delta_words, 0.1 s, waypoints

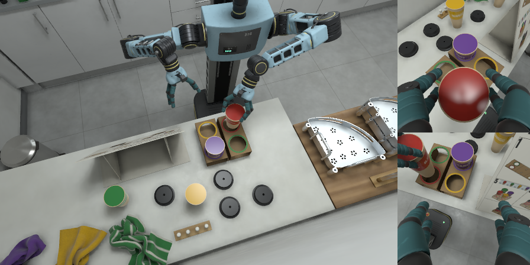R -77 863 566, 28 87 -41, -82 0 -57, 112, tips 19 -66 131, 19 66 131, -19 66 131, -19 -66 131. L 141 895 496, -35 77 -54, -83 1 55, 72, tips 19 44 131, 19 -44 131, -19 -47 131, -19 48 131. Base. Camera 1087, -1 91 41, 100 2 0

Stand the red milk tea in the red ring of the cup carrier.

R right 1 tipaway 0t500500500i500500500r500500500 L left 8 down 1 away 6 tipaway 0 open 1t500500500i500500500m500523498r500476499 B500500499
